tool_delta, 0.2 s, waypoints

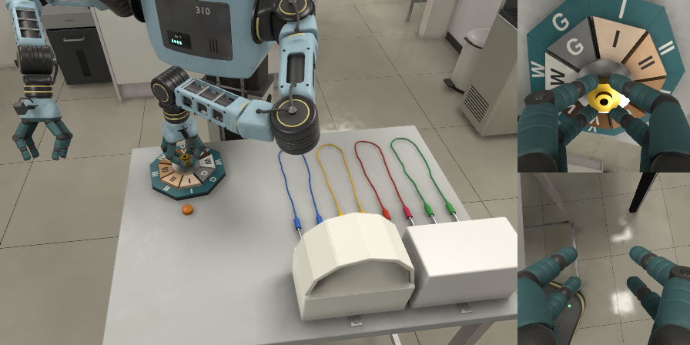R -529 676 736, -1 83 -56, -100 0 2, 52, tips 19 -34 131, 19 34 131, -19 34 131, -19 -34 131. L -199 732 777, 0 100 0, -89 0 -45, 9, tips 19 12 130, 19 -13 130, -19 -14 130, -19 14 130. Base. Camera 786, -1 71 70, 100 1 0

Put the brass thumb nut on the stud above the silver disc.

R500500500500500500501t500500500i500501500m500500500r500500500 L500500500500500562491t499491496i500514493m500515493r500487494 B500500500
